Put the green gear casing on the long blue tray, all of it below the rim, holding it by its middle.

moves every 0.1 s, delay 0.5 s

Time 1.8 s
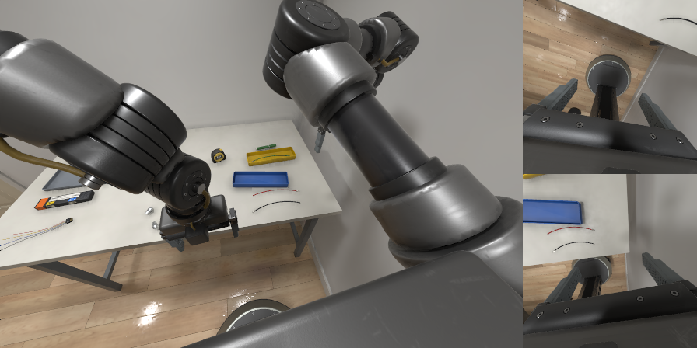C547 R558597366500600500596500527110e513521327 L469603290500600500596500527110e427487281

hold
R501500502
R503499509503500499500
R506498521506501498500
R510496535510502497500e505508507
R513494548514501496500e507513510
R513491559518500496500e509515511 L500500500
R511488568521499497500e511517512
R506485574523498498500e512520513
R499483577524495499500e514522514
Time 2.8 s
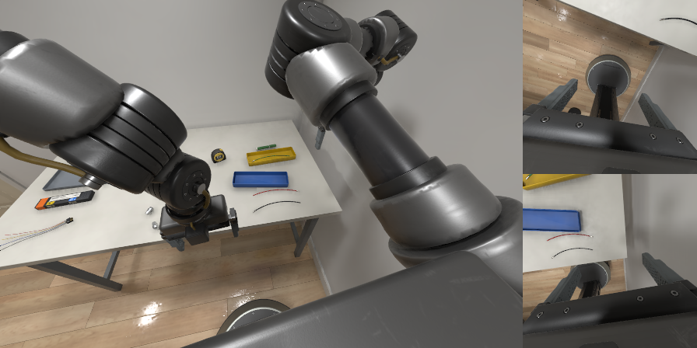C547 R561596375503600508596495526110e515522329 L469603290500600500596500527110e427487282

R489484576523491502500e517522514
R478488569521488504500e516524513
R467494561518486506500e515527512
R458502549514484508500e515528512
R452509537509481509500e517527509
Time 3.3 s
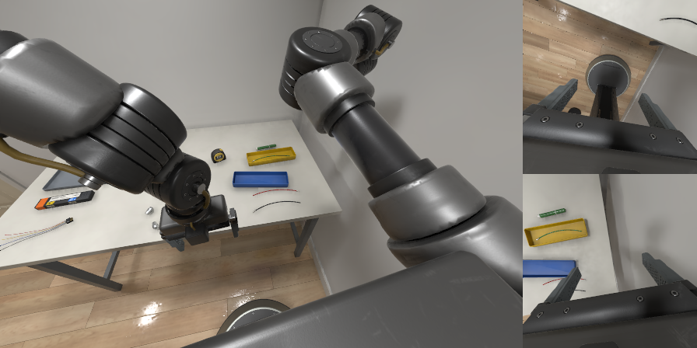C547 R564588414505588546595481526110e522531335 L469603290500600500596500527110e427487281

R450517523505481510500e515525508
R451524511501482511500e514523506
R455527501498483510500e512523505
R461527493495485509500e512519504
R469524490494488508500e511516503
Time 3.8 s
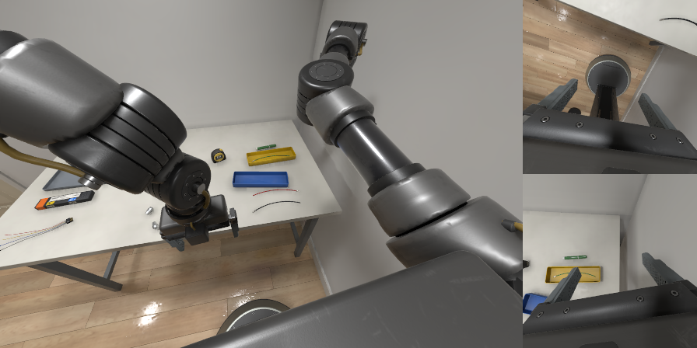C547 R546588439482575563588484544110e531544342 L469604290500600500596500527110e427487281

R477519490495491506500
R486513492497494504500
R493506496
R498502498
hold
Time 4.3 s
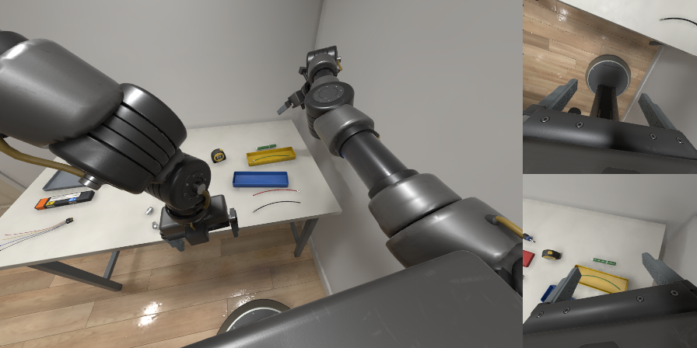C547 R524601439454573550574501567110e538554345 L469603290500600500596500527110e427487281

hold
hold
R500499501
R502497503501499499500
R504493507504498497500e501501500
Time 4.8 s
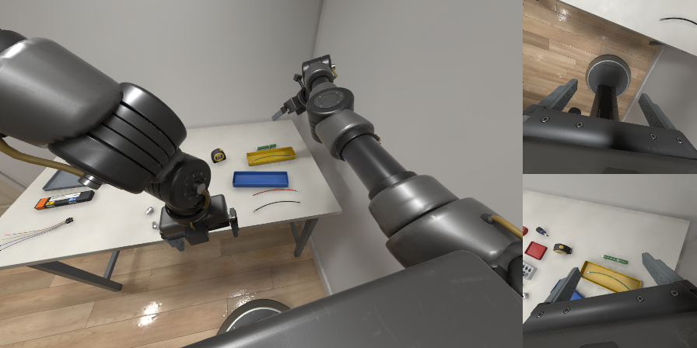C547 R521605437448573545570505571110e539556345 L469603290500600500596500527110e427487281

R505488512507497496500e498504500
R503484515509495495500e498505500
R501480516511492493500e499504500
R497479513511490491500e497504499
R492479510510487489500e497506499
R487482504508484487500e497508499
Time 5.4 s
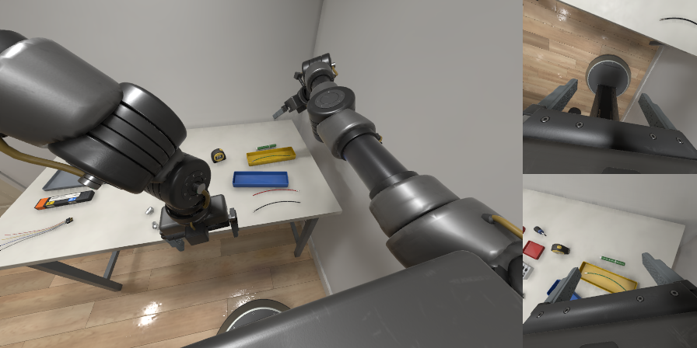C547 R522602440450572548568499573110e539557345 L469603290500600500596500527110e427487281

R482488496505481485500e497509499
R480495489502480483500e497510498
R480504484499480481500e496509499
R483511479497480479500e496509498
R488517476494482478500e498509498
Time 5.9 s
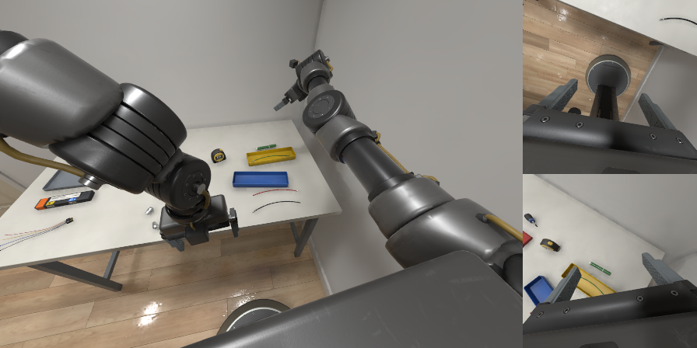C547 R519592446452572550549475583110e539559345 L469603290500600500596500527110e427487281

R494519475493485477500e497509498
R500521475493487478500e497510500
R502516480494490481500e499505499
R504514483494493484500
R505511488496495489500
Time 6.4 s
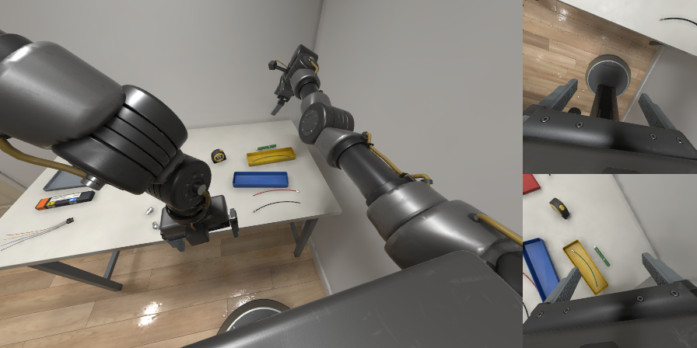C547 R510595437467589532505467594110e537564344 L469604290500600500596500527110e427487282

R503505493498497494500
R501502497499499497500
R500499499
hold
R500500500
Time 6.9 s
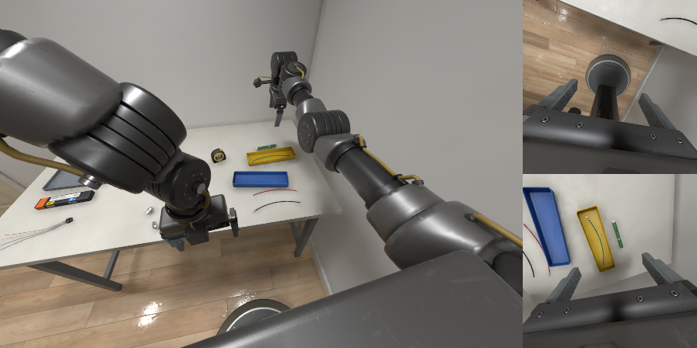C547 R512604427495598519480480596110e536566343 L469603290500600500596500527110e427487281

hold
R500503500 L500503500
R500509500e501508500 L500509500e500509501
R500516500e501515500 L500516500e500516499
R500522500e500521500 L500521500e500522499
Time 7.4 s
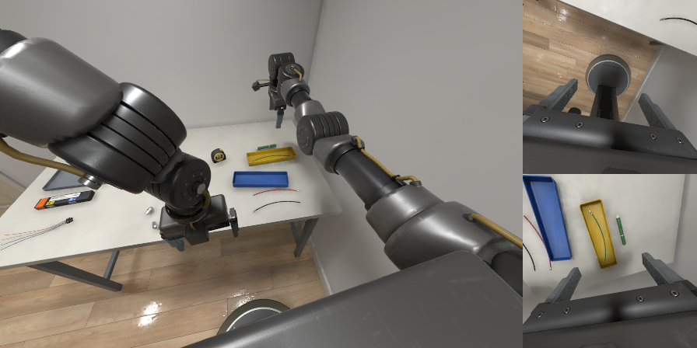C547 R512604426496598519479481596110e536567343 L469603290500600500596500527110e427487281

R500525500e500524500 L500525500e501524503
R500525500e500524500 L500526500e501524504
R500522500e500522500 L500523500e501522501
R500522499e500522500 L500521500e500522500
R500520499e500521500 L500520499e499521499
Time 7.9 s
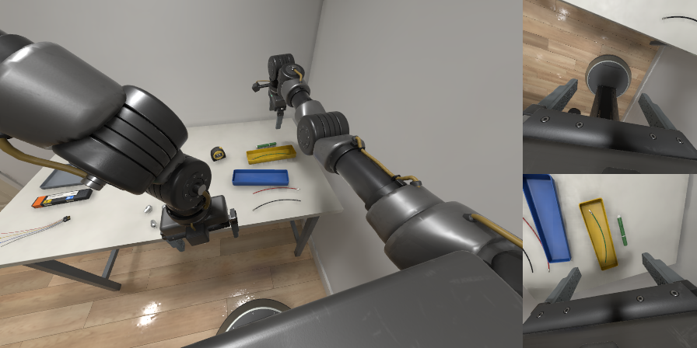C547 R512604426496598519479481596110e536567343 L469604290500600500596500527110e427487282

R500521500e500521500 L500521500e500521500
R500521500e500521500 L500521500e500521500
R500520500e500520500 L500520500e500520500
R500520500e500520500 L500520500e500520499
R500520499e500521500 L500520500e500521499
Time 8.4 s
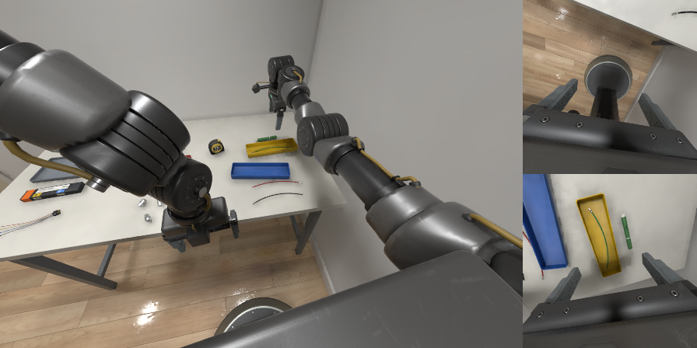C547 R512606426496598519479481596110e536568343 L469605290500600500596500527110e427488283

R500521499e500521500 L500521499e500521499
R500520500e500520500 L500520500e499521499
R500520500e500520500 L500520500e499521499
R500518500e499519500 L500518500e499519497
R500513500e499515500 L500513500e499514496
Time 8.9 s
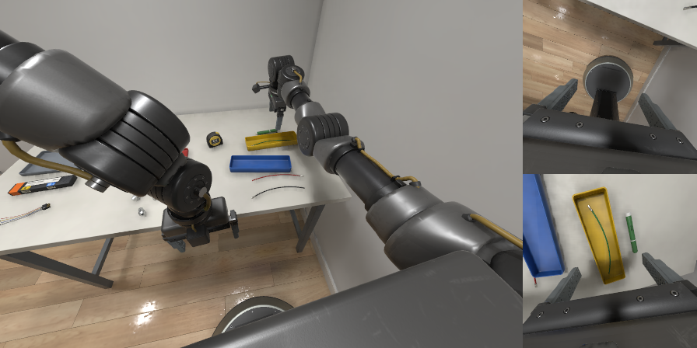C547 R512606426496598519479481596110e536568343 L469605290500600500596500527110e427488283

Le499507497
L500501499
hold
hold
L500501500
